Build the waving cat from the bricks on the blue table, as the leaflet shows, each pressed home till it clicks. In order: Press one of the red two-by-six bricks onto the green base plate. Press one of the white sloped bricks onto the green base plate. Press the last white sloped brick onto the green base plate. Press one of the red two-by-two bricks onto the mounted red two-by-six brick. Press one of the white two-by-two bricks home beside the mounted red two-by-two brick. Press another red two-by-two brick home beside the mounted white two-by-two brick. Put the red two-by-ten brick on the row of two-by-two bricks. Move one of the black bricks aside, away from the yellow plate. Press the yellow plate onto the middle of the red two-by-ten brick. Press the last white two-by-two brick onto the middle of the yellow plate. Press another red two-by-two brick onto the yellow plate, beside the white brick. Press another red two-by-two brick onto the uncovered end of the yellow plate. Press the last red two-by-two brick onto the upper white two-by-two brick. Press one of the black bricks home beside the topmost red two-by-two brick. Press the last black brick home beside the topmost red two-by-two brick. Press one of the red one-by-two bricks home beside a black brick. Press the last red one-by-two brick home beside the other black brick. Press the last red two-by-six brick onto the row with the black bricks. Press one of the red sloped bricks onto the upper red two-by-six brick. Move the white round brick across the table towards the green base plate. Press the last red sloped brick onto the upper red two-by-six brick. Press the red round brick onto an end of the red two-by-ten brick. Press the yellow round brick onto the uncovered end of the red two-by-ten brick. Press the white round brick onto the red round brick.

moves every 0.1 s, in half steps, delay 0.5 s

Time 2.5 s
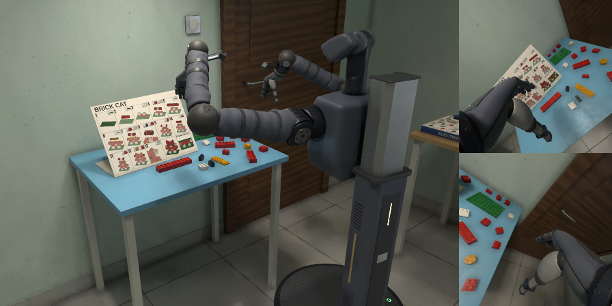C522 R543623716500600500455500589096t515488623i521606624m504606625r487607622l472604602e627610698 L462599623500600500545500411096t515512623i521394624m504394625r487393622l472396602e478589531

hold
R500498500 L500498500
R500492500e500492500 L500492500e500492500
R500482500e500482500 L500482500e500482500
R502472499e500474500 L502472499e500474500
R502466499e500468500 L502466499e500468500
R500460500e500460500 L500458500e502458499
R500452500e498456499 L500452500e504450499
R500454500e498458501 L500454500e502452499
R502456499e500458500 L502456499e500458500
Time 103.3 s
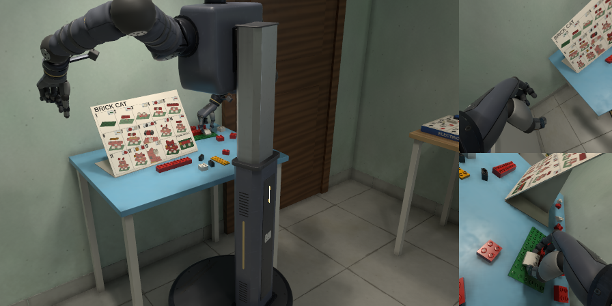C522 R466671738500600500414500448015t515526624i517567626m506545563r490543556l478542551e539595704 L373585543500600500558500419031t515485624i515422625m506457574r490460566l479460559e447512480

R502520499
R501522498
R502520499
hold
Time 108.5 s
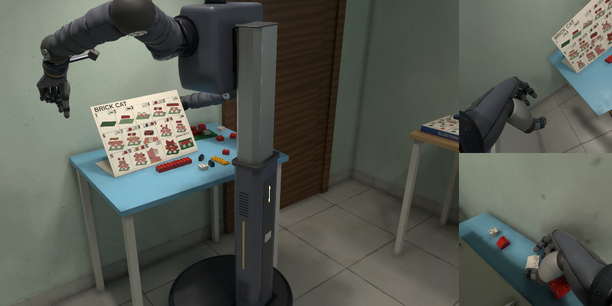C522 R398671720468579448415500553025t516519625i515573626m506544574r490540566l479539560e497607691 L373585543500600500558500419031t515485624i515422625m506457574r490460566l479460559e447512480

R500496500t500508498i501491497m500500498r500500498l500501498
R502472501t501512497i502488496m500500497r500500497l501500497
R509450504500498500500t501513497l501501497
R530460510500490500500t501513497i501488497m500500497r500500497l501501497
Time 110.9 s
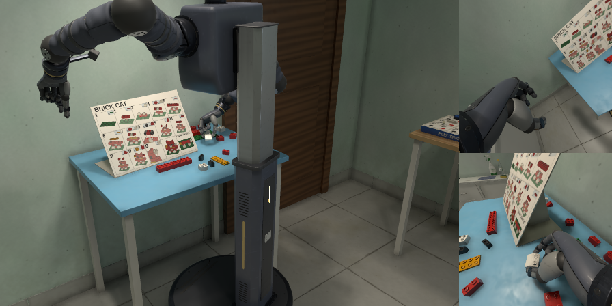C522 R470667707502579439400500497017t515524624i515565626m507545563r490542556l478541551e547600692 L373585543500600500558500419031t515485624i515422625m506457574r490460566l479460559e447512480

R500524500
R501516502
R500512500
R500508500
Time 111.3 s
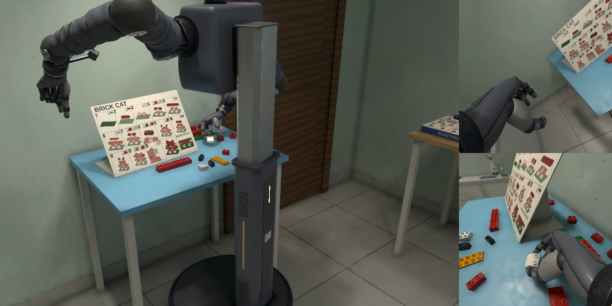C522 R472669707502579439400500497017t515524624i515565626m507545563r490543556l478541551e548600691 L373585543500600500558500419031t515485624i515422625m506457574r490460566l479460559e447512480

R500504500
hold
hold
Rt500506499i501494499
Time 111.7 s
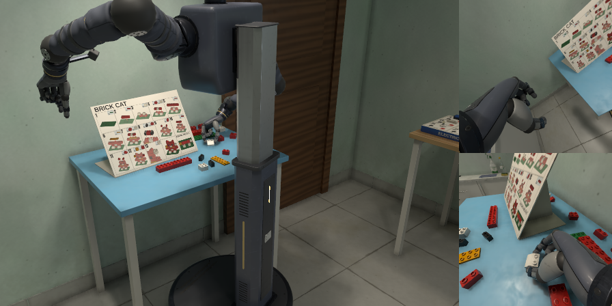C522 R472673707502579439400500497017t515524624i515565626m507545563r490543556l478541551e546602691 L373585543500600500558500419031t515485624i515422625m506457574r490460566l479460559e447512480

Rt500501500i500500501
R500500500t500499500i500502500
Rt500497500i500503500
Rt500496500i500503499
Rt500492500i500509500m500499503r500499502l500499502
Ri500510500m500499506r500498506l500499504
Rt500496500i500508500r500499505l500499503
Rm499500506l501499505
Rm499500505r500500502l501499504
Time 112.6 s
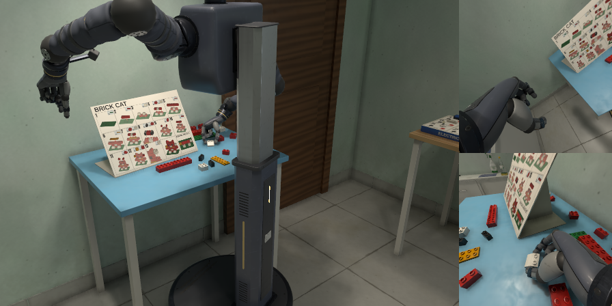C522 R472674707502579439400500497020t515522624i515568626m507545563r490543556l478541551e545602691 L373585543500600500558500419031t515485624i515422625m506457574r490460566l479460559e447512480

Rm500500504r500500502l501499504
Rm500500503r500500502
Rr500500502
Rr500500502
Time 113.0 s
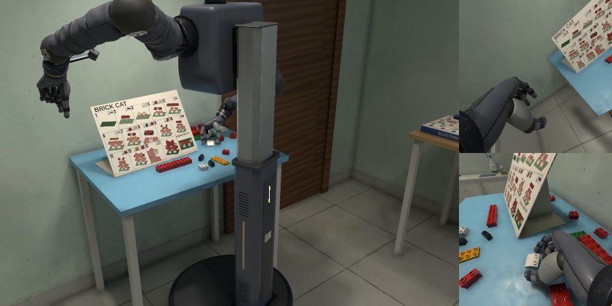C522 R472674706502579439400500497031t515515625i515578626m507544568r490541560l478540555e545602691 L373585543500600500558500419031t515485624i515422625m506457574r490460566l479460559e447512480

Rr500500502
R500498500
R500486500502500499500r500499501
R500466500506498500500
R499460498515496502500
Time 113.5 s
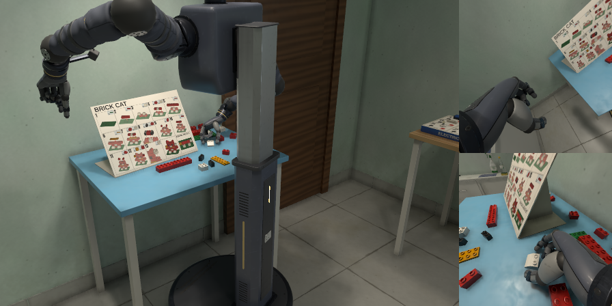C522 R472674707502579439400500497032t515514624i515579626m506544574r490541564l479539559e545602691 L373585543500600500558500419031t515485624i515422625m506457574r490460566l479460559e447512480

R501468496525494501500
R500478494532494501500
R500480494537494504500
R500482494537492504500
R500482492537492504500
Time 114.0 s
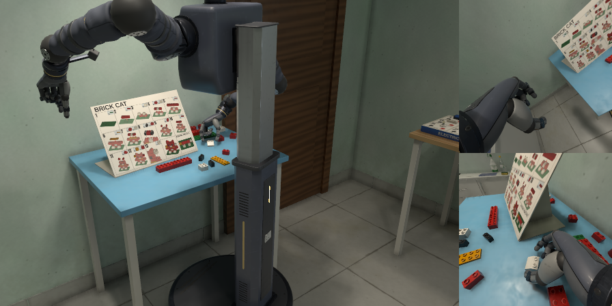C522 R472669707502581442400500496032t515514624i515579626m506544574r490540566l479539559e547601691 L373585543500600500558500419031t515485624i515422625m506457574r490460566l479460559e447512480

R500492492537492504500
R500506492535492505500
R500512494530494504500
R501512496524496504500
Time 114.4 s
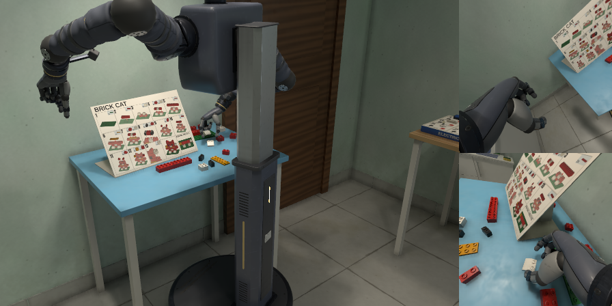C522 R472665706503593464400500491032t515514624i515579626m506544574r490540566l479539559e556596689 L373585543500600500558500419031t515485624i515422625m506457574r490460566l479460559e447512480

R501510498516496504500
R499506498507498502500
R500502500
hold
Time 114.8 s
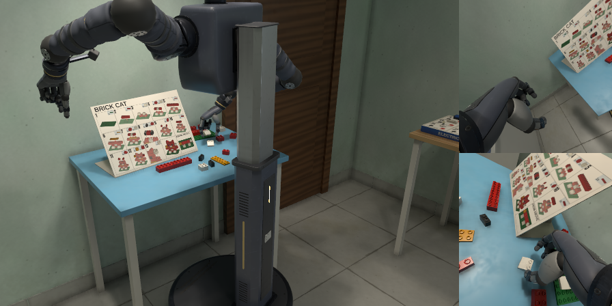C522 R472664706502600490401500485032t515514624i515579626m506544574r490540566l479539559e562593686 L373585543500600500558500419031t515485624i515422625m506457574r490460566l479460559e447512480

hold
R504512501t500505500i500495500
R506524500500502500500
R504528499t500505500i500494500
